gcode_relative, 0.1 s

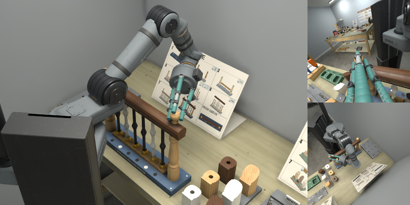R 158 -332 1197, -98 12 -17, 5 92 39, 31. Base. Camera -885 -385 2083, 78 9 -63, 11 -99 -1

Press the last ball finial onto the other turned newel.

G91 G1 X0.1 Y0.1 Z-3.5 A0.0 B0.0 C0.0 S19.6
